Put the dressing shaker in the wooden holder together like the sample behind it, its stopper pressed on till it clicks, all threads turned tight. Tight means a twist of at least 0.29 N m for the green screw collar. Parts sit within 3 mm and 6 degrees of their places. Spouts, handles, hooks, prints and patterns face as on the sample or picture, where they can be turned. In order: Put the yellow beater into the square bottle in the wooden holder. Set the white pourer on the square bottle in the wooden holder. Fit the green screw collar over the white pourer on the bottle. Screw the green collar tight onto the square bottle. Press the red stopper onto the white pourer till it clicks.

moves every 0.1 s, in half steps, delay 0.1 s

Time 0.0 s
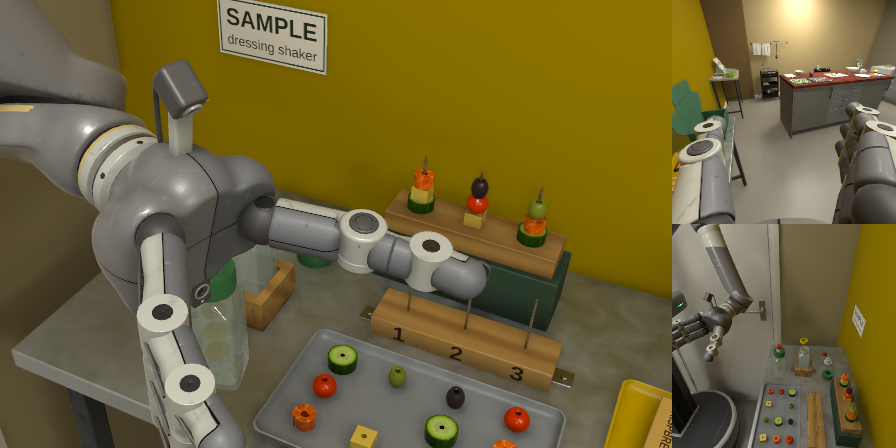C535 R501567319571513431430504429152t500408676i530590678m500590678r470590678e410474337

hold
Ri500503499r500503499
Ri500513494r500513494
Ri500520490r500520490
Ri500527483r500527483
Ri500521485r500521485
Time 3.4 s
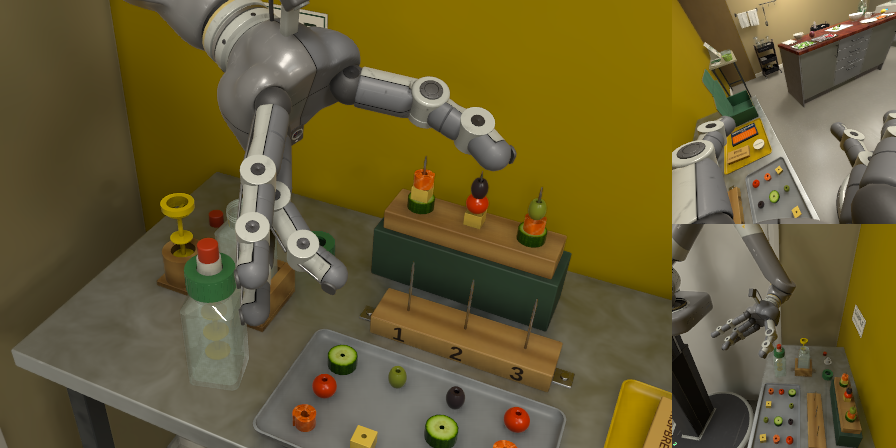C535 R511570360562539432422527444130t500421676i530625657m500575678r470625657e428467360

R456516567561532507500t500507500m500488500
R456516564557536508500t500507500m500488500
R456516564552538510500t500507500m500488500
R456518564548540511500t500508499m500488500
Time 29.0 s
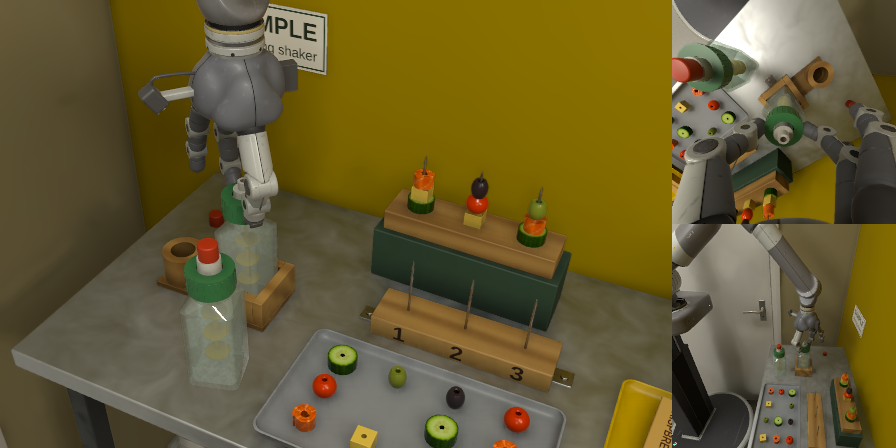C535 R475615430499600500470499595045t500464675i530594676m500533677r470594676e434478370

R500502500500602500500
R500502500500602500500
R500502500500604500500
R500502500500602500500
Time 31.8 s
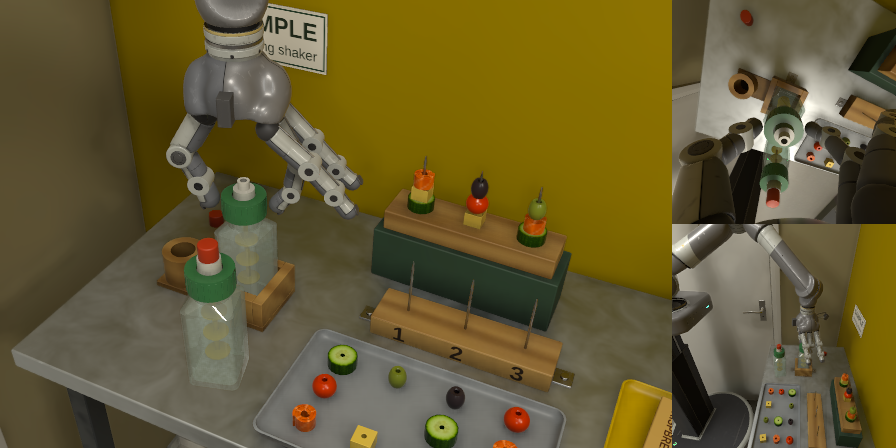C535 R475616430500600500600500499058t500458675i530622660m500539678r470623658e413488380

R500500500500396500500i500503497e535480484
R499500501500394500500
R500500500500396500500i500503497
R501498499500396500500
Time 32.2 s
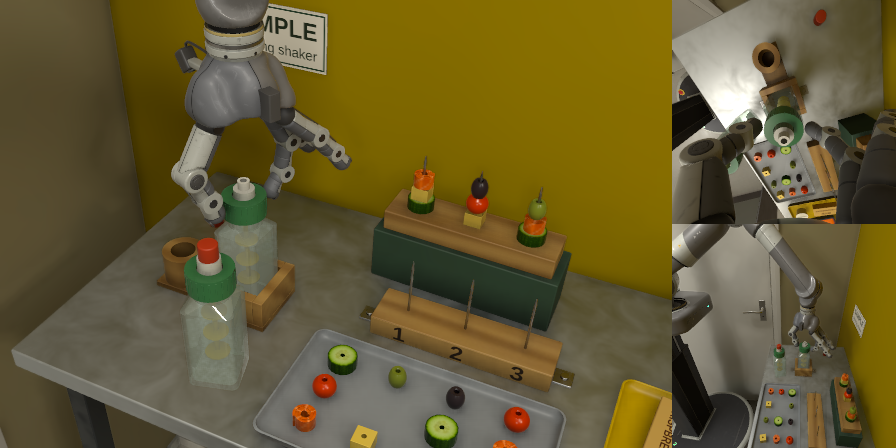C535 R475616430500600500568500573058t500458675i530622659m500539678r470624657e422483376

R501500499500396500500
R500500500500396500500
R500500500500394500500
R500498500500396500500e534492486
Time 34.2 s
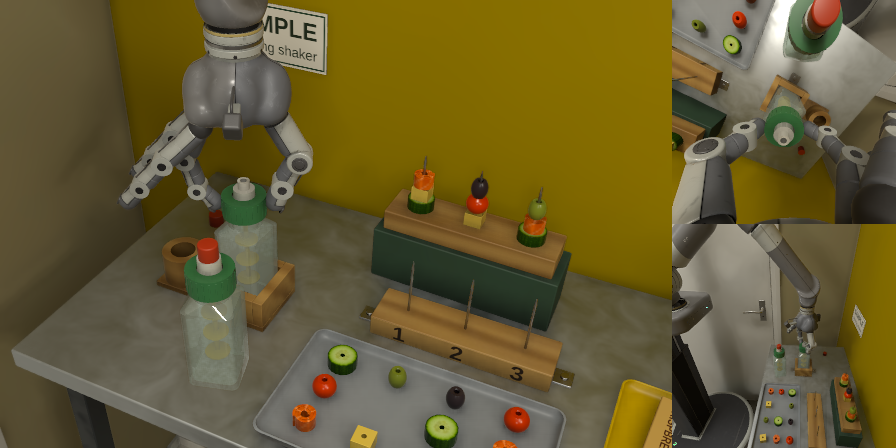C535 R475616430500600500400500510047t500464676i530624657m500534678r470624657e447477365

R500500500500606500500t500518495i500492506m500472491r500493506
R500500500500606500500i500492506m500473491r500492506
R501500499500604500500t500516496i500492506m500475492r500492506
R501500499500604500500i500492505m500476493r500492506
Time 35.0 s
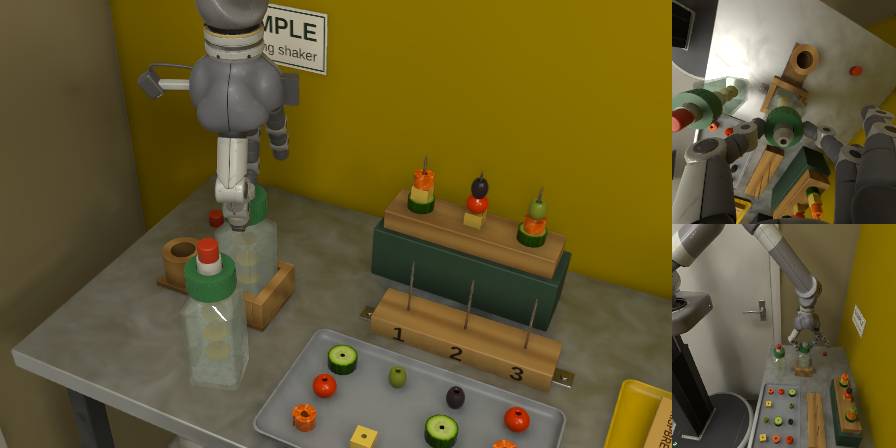C535 R475616430500600500517500599045t500465675i530605671m500533678r470605672e429480373

R501500499500606500500
R501500499500606500500i500499500m500479494r500498501
R500500500500604500500r500497501e455524520
R500500500500604500500t500513497i500499500m500480494
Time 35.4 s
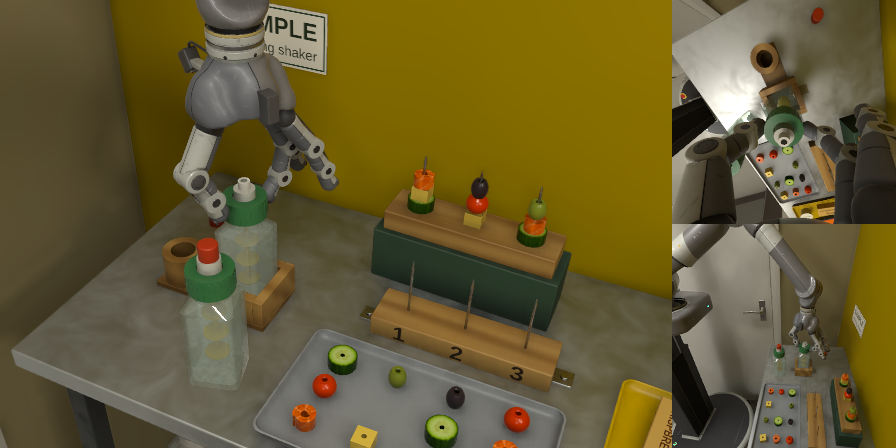C535 R475616430500600500584500555045t500464676i530599675m500533678r470602674e421484377

R500500500500606500500i500497501r500497501
R501500499500606500500r500496502
R501500499500604500500i500497501r500496502
R500500500500596500500e458536517
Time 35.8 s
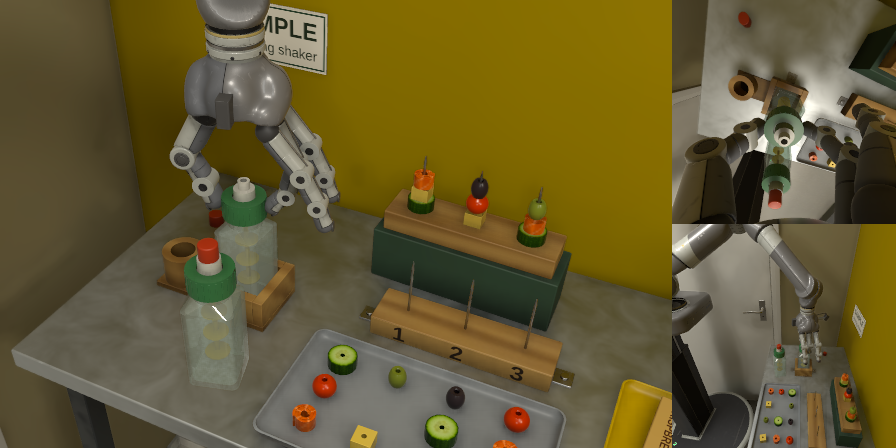C535 R475616430500600500597500476045t500464676i530597675m500533678r470598675e411490381

R500500500499584499500t500512497m500482495
R500500500499564499500t500505499m500492498r500500499
R500500500500544500500t500499500i500501500m500501500r500501499
R501500499500526500500t500498500m500501500
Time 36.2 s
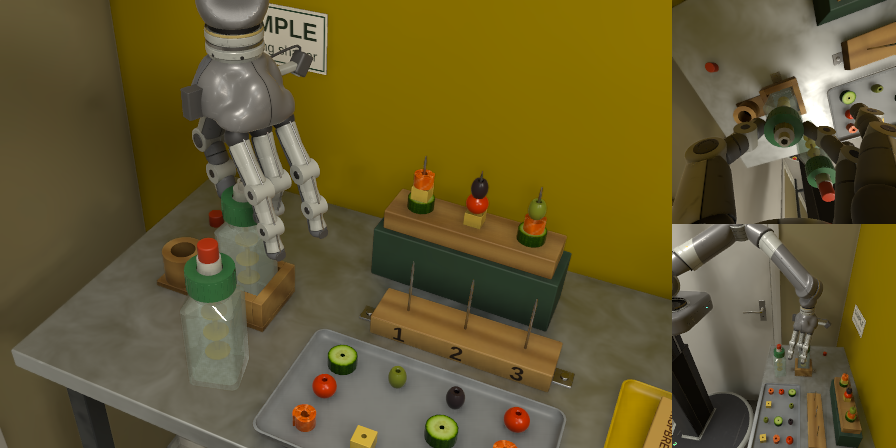C535 R475616430500600500563500422046t500464676i530595676m500533678r470595676e403497384

R501500499t500497500m500502500
Rt500496500m500503500r500501500
Rt500495500i500511494m500505500r500510495
Rt500497500i500517490r500516491
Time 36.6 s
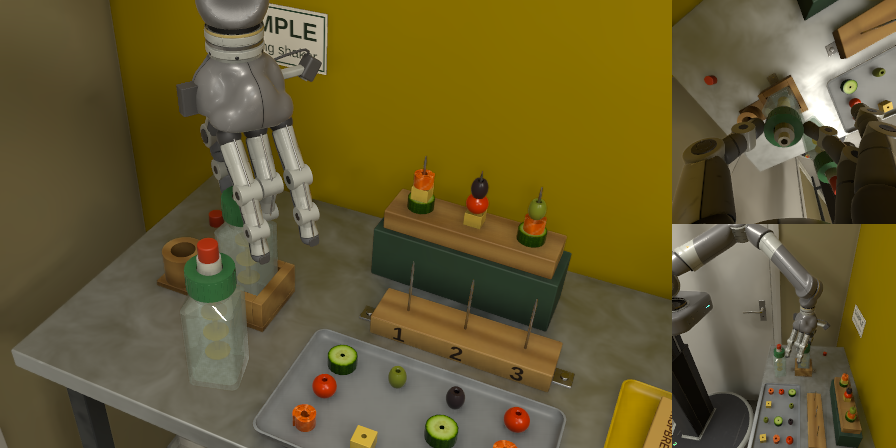C535 R475616430500600500553500415052t500461676i530596676m500536678r470596675e402499385

R500500500500492500500t500498500i500516490r500516490
R500500500500474500500i500516489r500516489
R500498500500452500500i500513491r500512491
R500500500501430501500i500509493r500509493
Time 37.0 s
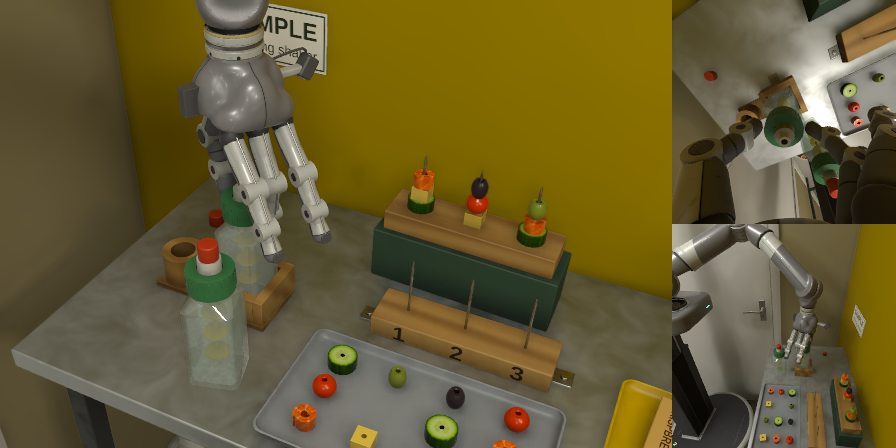C535 R475616430500600500561500421058t500458676i530615665m500540678r470614665e403497384

R501500499500414500500i500504496r500506496
R501500499500404500500i500502498e534470486
R500498500500398500500i500504496r500501499
R500498500500394500500i500503497
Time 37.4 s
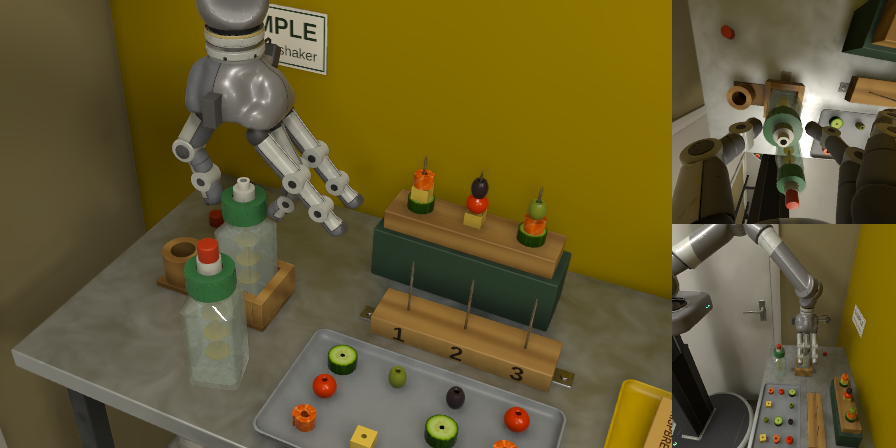C535 R476616430500600500596500473058t500458676i530621660m500540678r470625657e410491381

R500498500500394500500i500505496r500501498
R500500500500394500500r500504497
R499500499499396501500i500503497r500503497e538482484
R499500499499396501500r500503497
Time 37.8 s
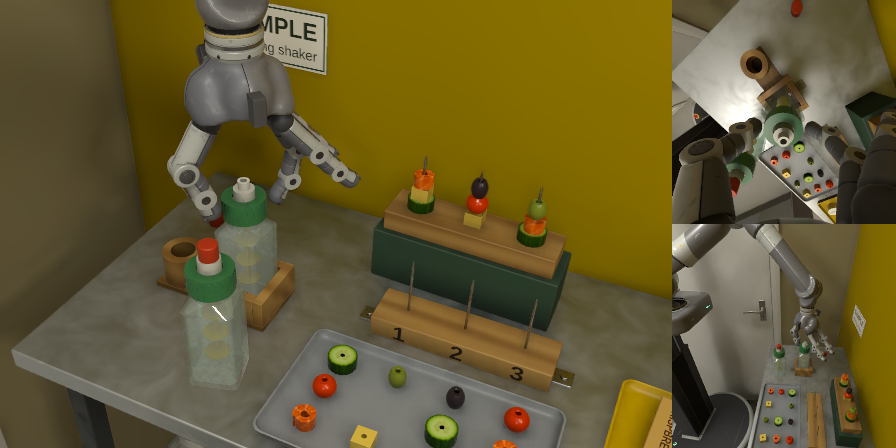C535 R476616430501600500585499553058t500458676i530624658m500540678r470622660e420484377

R500500500500396500500
R500500500500396500500
R500498500500394500500
R500498500500396500500
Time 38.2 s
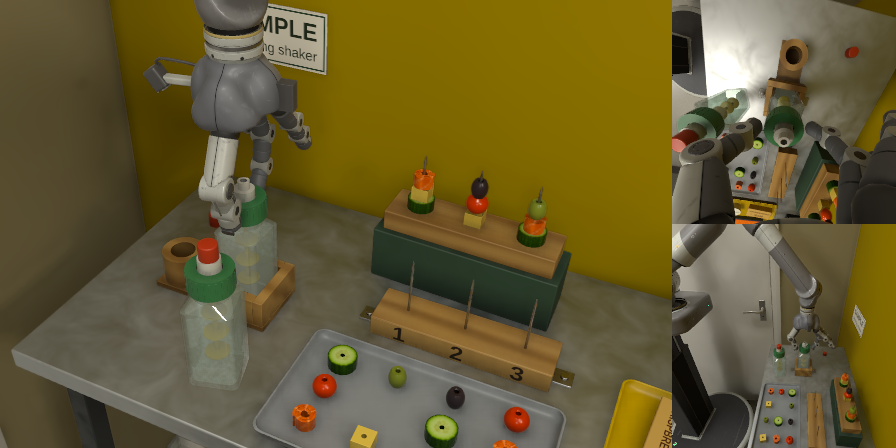C535 R475616430500600500520500598058t500458676i530624657m500540678r470624657e429481373

R500500500499396501500e537492486
R500500500499396501500
R500500500500396500500
R501500499500396500500
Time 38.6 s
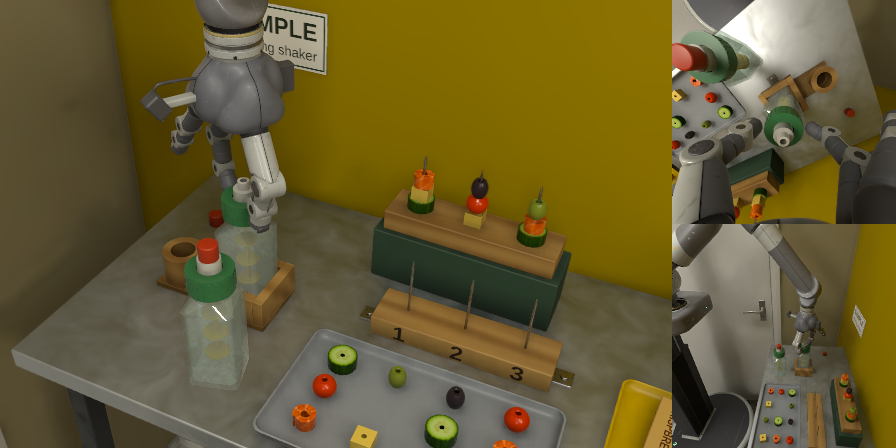C535 R475616430500600500442500581058t500458676i530624657m500540678r470625657e438478370

R500500497500396500500e535498484
R500500500501394501500
R500500500500400500500
R501500499500414500500
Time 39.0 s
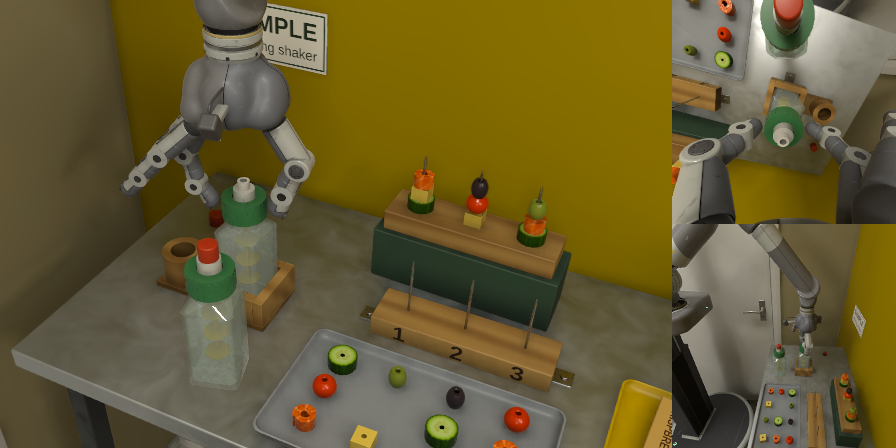C535 R475616430500600500401500512058t500458676i530624657m500540678r470625657e446478365

R500500500499430501500t500502500m500497500
R500500500500450500500t500508499i500496503m500487498r500496503e513502496
R500500500500478500500t500506500i500501500m500494500r500501500
R497500500500512500500t500504500i500501499m500499500r500501499
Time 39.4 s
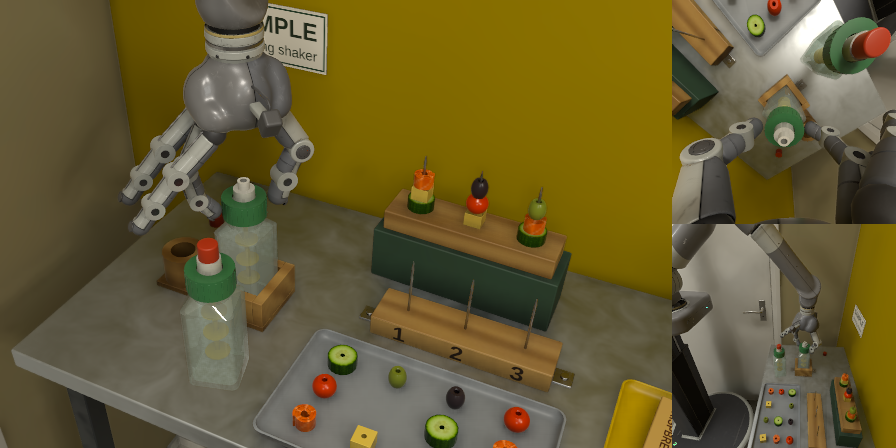C535 R475616430500600500409500458053t500460676i530623658m500536678r470624658e452478363

R500500500500542500500t500510498i500499501m500484496r500498502
R500502500500564500500t500521494i500494505m500466488r500494505
R500502500500580500500t500528490i500492506m500456481r500492506
R500502500500592500500i500492506r500492506
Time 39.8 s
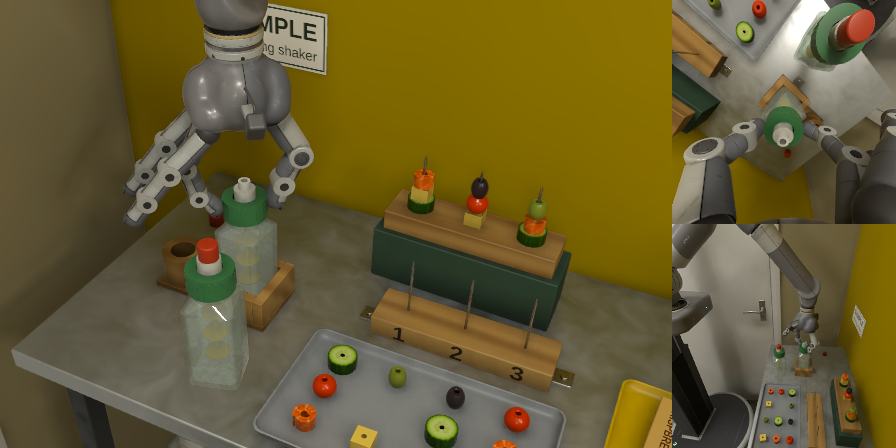C535 R475616430500600500401500483046t500464675i530622659m500533677r470621660e449478364

R500502500500596500500t500530489i500492506m500455480r500492506e463502517
R500500500500598500500t500530490i500492505r500492505
R500500500500598500500i500492505r500492505
R501500499500598500500i500492505r500492505
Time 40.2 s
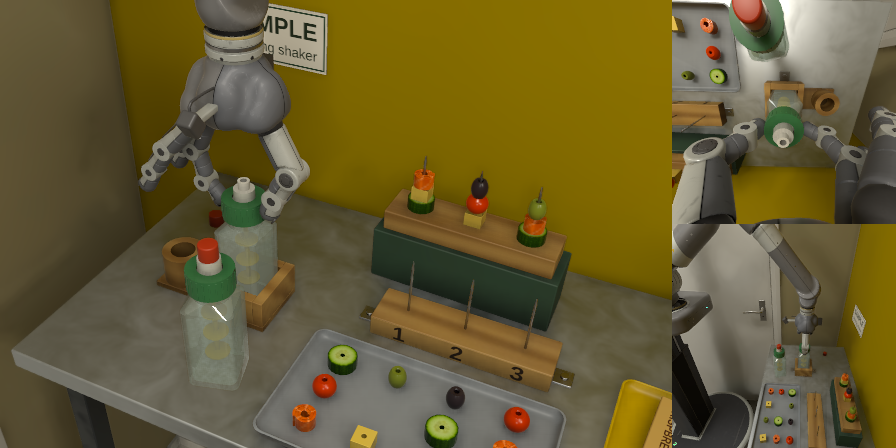C535 R475617430500600500416500554045t500465675i530611667m500533677r470611667e442478368

R501500499500598500500i500492505r500492505
R500500500500598500500i500492504r500492505e458510520
R500500500499598499500i500492504r500491504
R500500500499598499500i500493504r500493503
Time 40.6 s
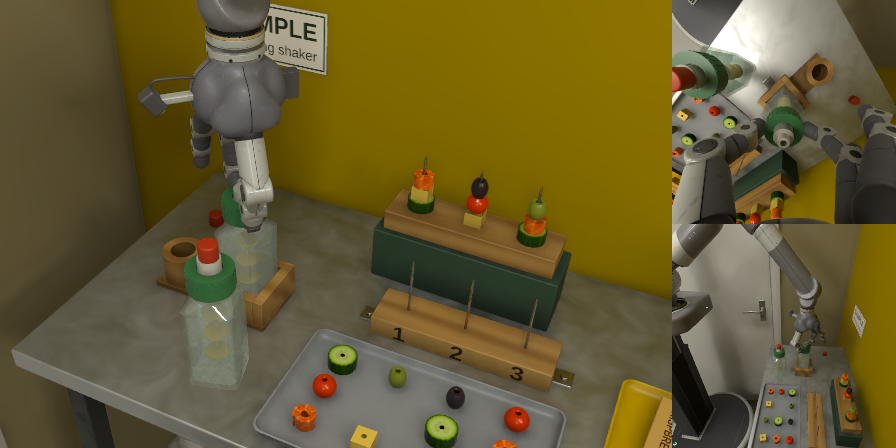C535 R475617430499600500477500597045t500465675i530602673m500533677r470602673e434480371

R500500500500598500500
R501500499500596500500
R501500499500596500500
R500500500500598500500
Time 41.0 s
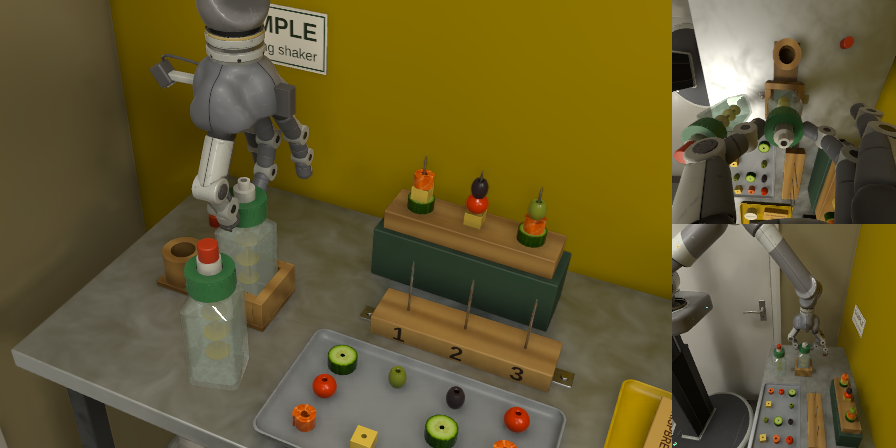C535 R475617430500600500550500586045t500465675i530595676m500533677r470595676e426482375

R500500500500598500500e455524520
R500500500500598500500
R500500500499594499500
R500500500500586500500
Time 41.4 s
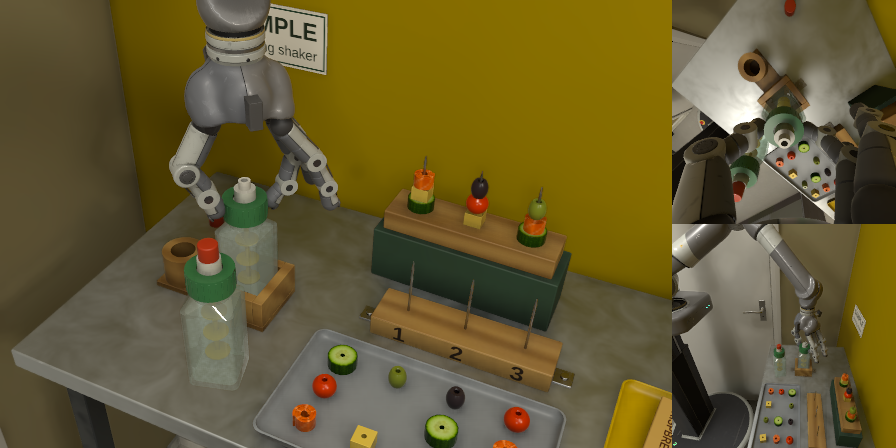C535 R475617430500600500596500527045t500465675i530595677m500533677r470595676e416487379

R500500500500576500500
R501500499500566500500
R500500500500556500500
R500500500500550500500
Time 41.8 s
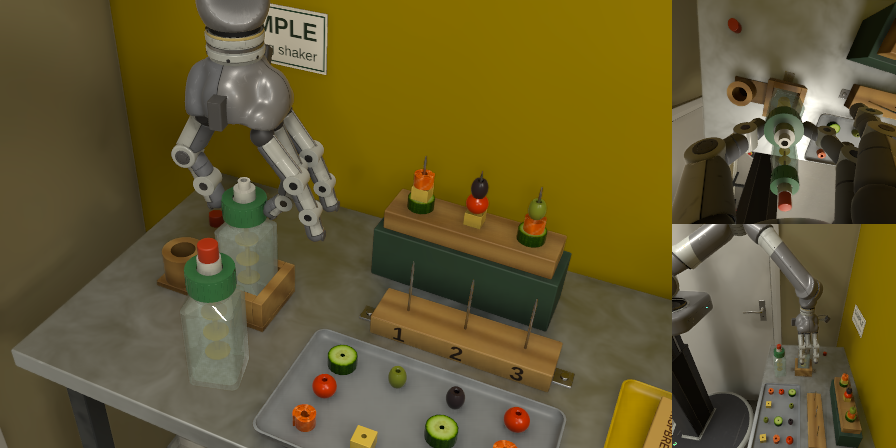C535 R475617430500600500595500468045t500465675i530595677m500533677r470595676e410492382

R500500500500544500500
R501500499500536500500
R500500500500528500500
R500500500500520500500
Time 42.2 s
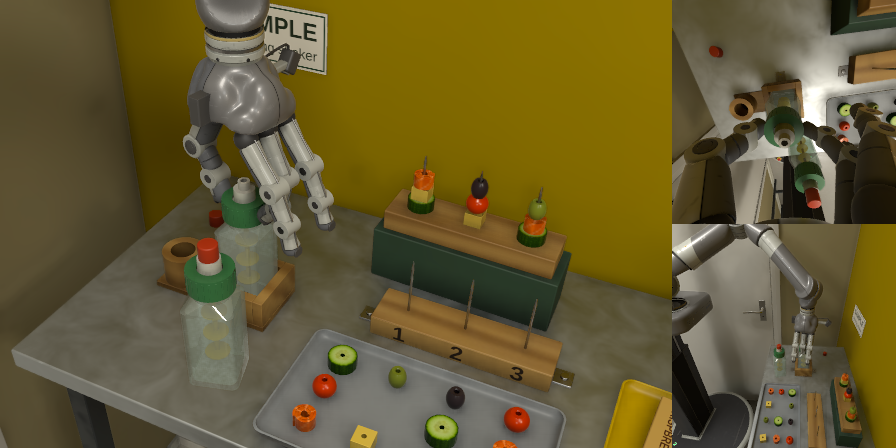C535 R475617430500600500578500438045t500465675i530595677m500533677r470595676e406495383

R501500499500514500500e490510504
hold
hold
hold
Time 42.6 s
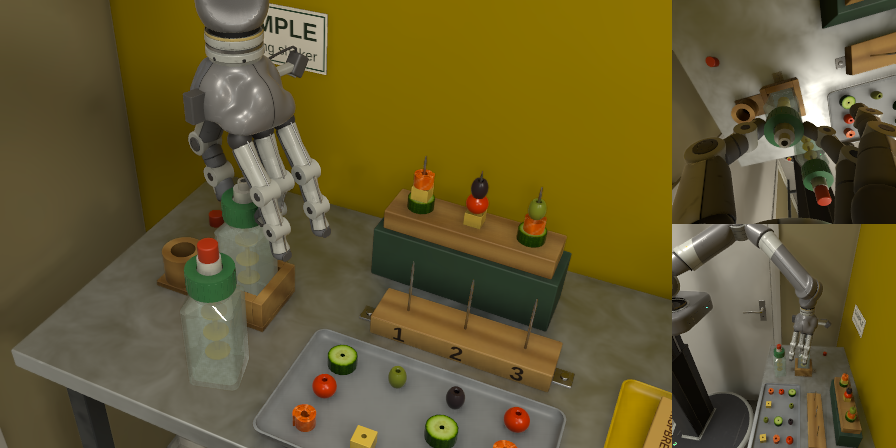C535 R475617430500600500572500430044t500465675i530595677m500533677r470595676e404496384

hold
R500500500500510500500
R500500500500516500500
R500500500500516500500
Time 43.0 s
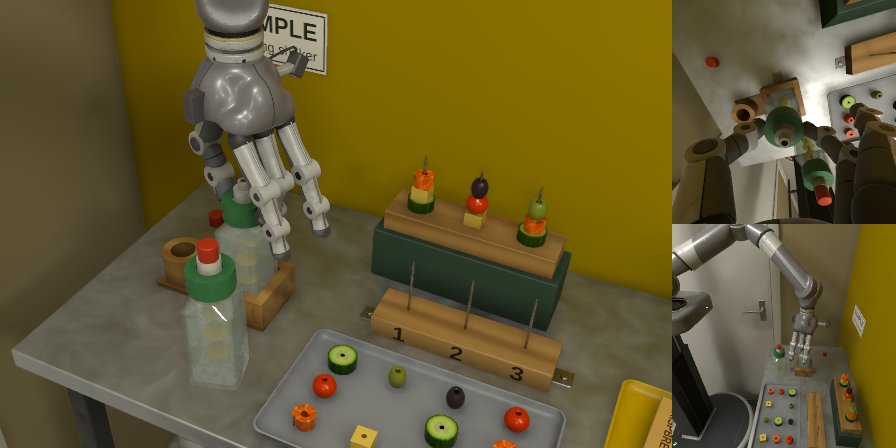C535 R475617430500600500570500429044t500465675i530595677m500533677r470595676e404497384

R500500500500514500500
R501500499500510500500
hold
hold
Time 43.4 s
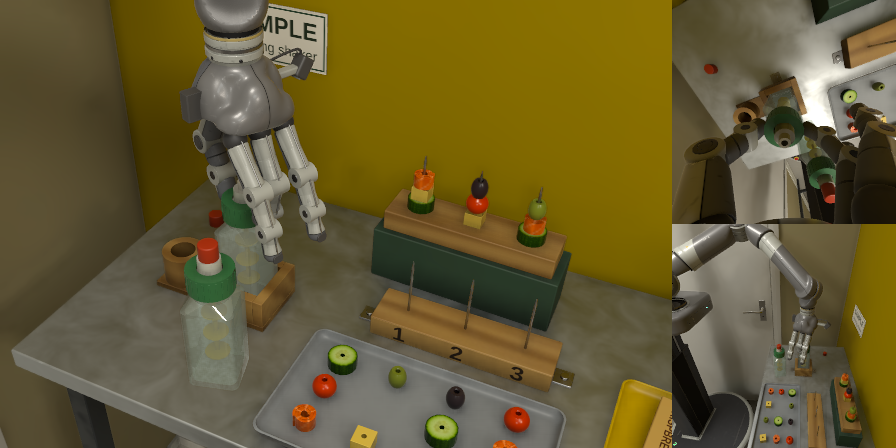C535 R475617430500600500565500424044t500465675i530595677m500533677r470595676e403497384

hold
Rt500522494m500465487
R500498500t500508498m500487497
R500496500t500499500m500501500
R500494500t500498500m500502500
R500480500501498499500t500497500m500503500
R500460500504492496500t500496500m500503500
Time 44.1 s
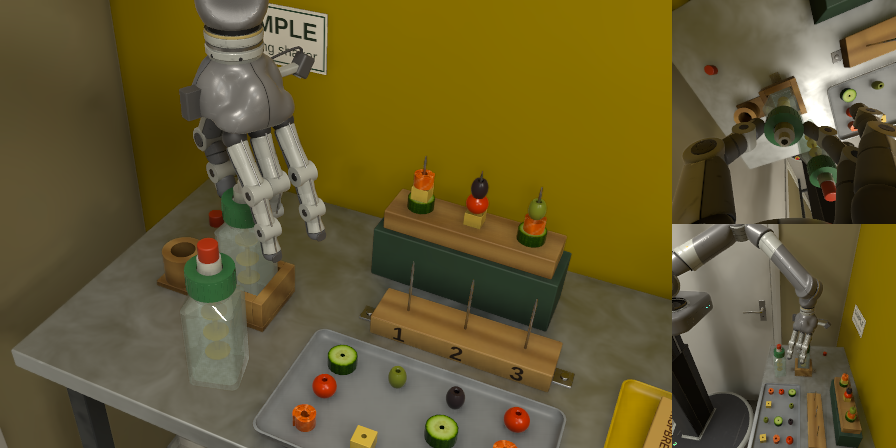C535 R475616430500600500564500423050t500462675i530595677m500535678r470595676e403497384

R497432503510482493500t500494500i500515492m500506500r500514493
R492416511513470490500t500503501i500530480m500496501r500530481
R482440541514462486500t500508501m500493501
R468484575518456484500t500507499i500513490m500488498r500513490
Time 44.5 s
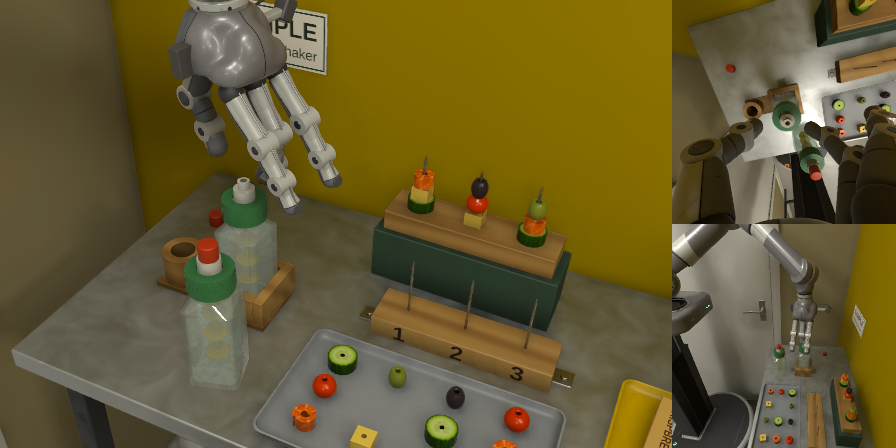C535 R474601432506599509577501436053t500460676i530615665m500537678r470616664e400486377

R462532592518460487500t500502500i500505496m500497500r500504496
R462562595516466490500t500505500m500496500r500502498e499538527
R464576593517468491500e507550535
R464580591518468493500m500497500
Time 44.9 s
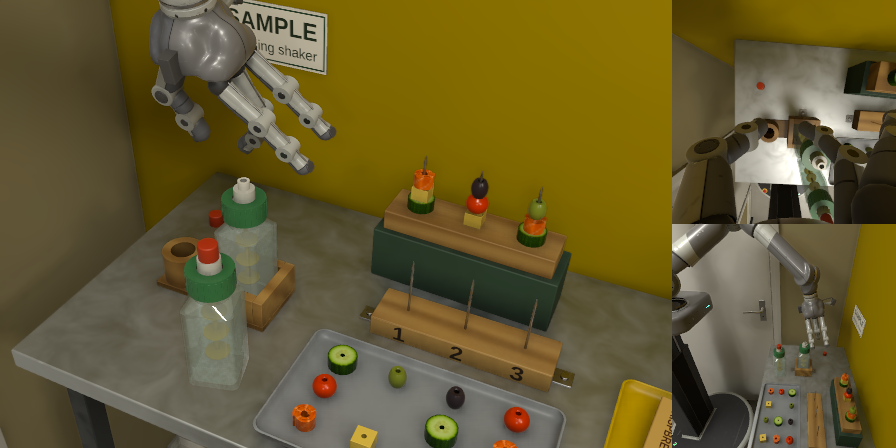C535 R466609453510597523592499461039t500467676i530624657m500529678r470624657e398488378

R469590579520468494500t500506498i500499501m500490497r500499501
R476600564521468496500t500515495i500495504m500476491r500493506
R486602540520470497500t500503499i500499500m500496499r500499501
R494598520518474499500t500497502i500502498m500509503r500502498e586536521
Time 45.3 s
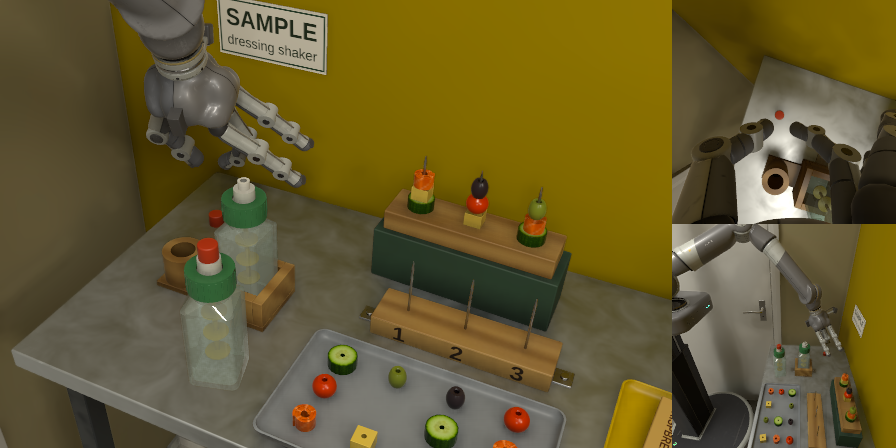C535 R460629469507592538599499486013t500477673i530621660m500513673r470621660e406499385

R499580507514480500500e576532514
R500558500508486500500r500502498
R500532500506492500500
hold
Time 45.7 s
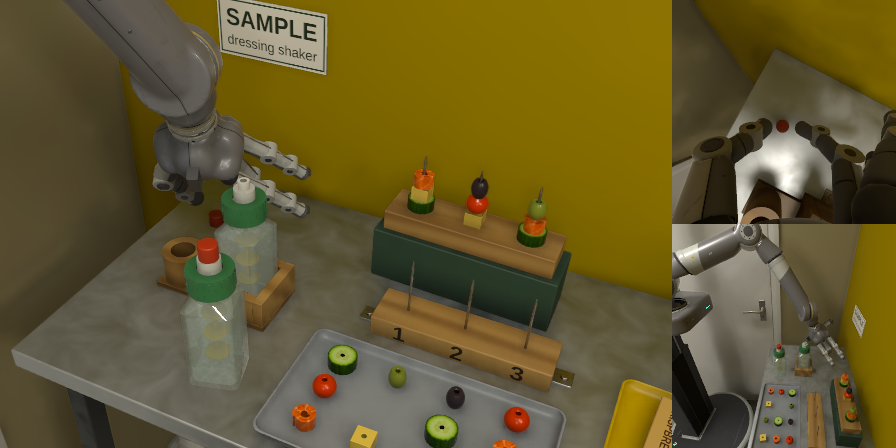C535 R459644471502589546600498500031t500472676i530625657m500526678r470624657e421506389

hold
hold
R500514500
R501524501t500501500
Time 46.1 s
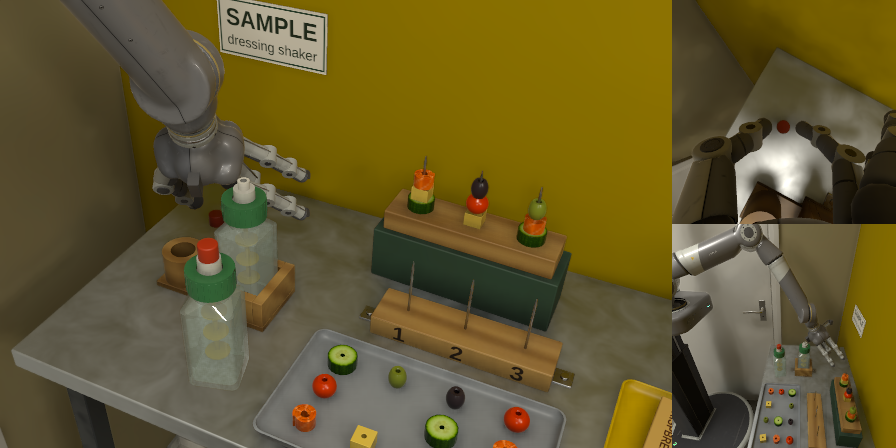C535 R459645471502588547600498500032t500471676i530625656m500526678r470625657e423506389

R501528501t500503499i500498502m500496499r500499501
R500524500t500503500i500500501m500498500r500501500
R499514499t500511500m500490500
R500506500t500511501m500490501
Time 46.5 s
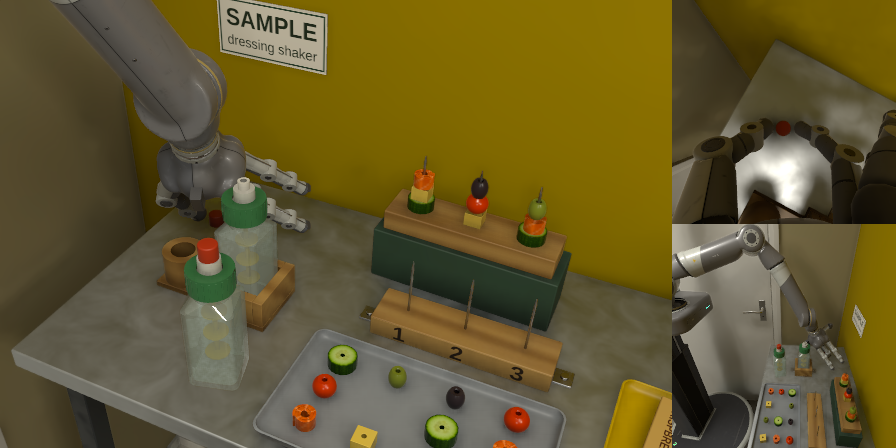C535 R460651471502588547600498500027t500474676i530625657m500524677r470626656e424511390

R500502500t500504500m500497500
Rt500503499i500499500m500495498r500499500
R500504500t500506497i500496503m500489495r500496503
Rt500509496i500493506m500484494r500493506
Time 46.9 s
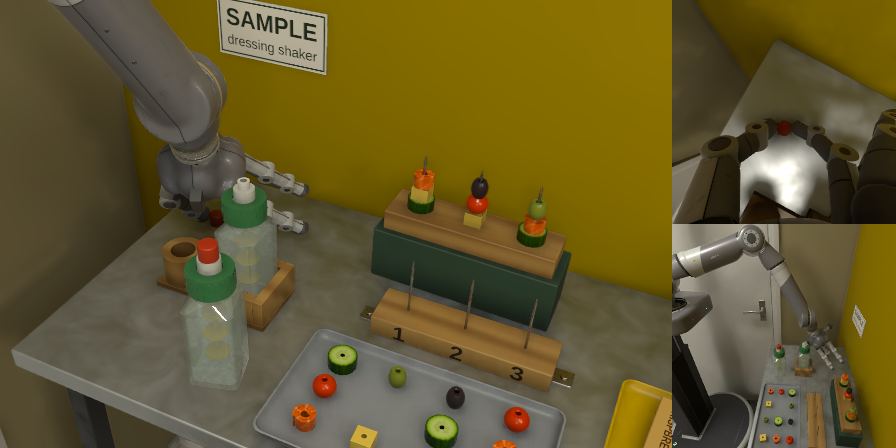C535 R459651471501588547600499500017t500479676i530621660m500519678r470621660e424511390

Ri500493505r500493505
Rt500510496i500494504m500484494r500494504
R500500500i500495504r500495503
R500484500i500492505r500492505
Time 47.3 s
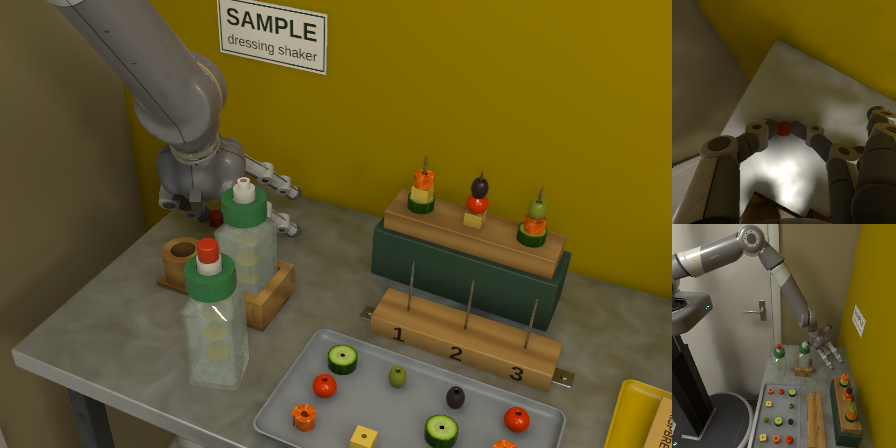C535 R459651471501588547600499500015t500480675i530611668m500518677r470611668e424511390

R501464499t500508497m500487495r500492505
R501438496t500505499m500492498r500492505
R503418492t500504499i500496502m500494498
R507408484t500505499m500493498r500498501
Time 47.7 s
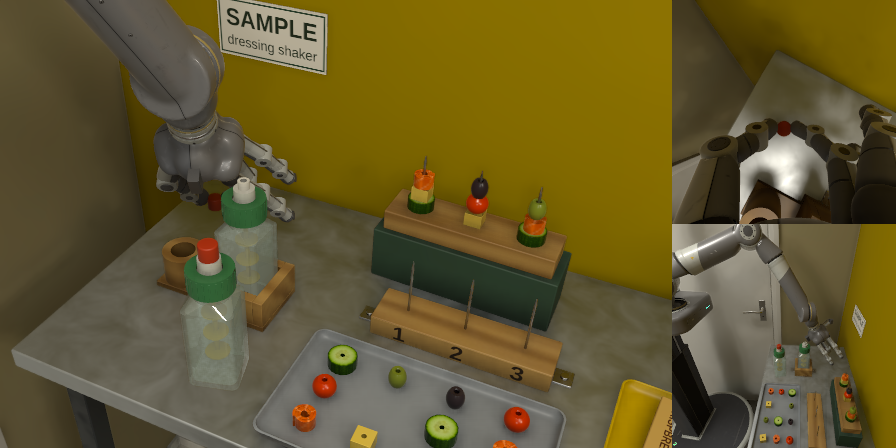C535 R459641471502588547600498500016t500480676i530604672m500519678r470602673e423505388

R511408475t500506498i500496502m500491497r500499500
R514414460t500507497i500496502m500489496r500499500
R520422446t500508497i500496502m500487495r500498501
R525430435t500509497i500496502m500486495r500496502
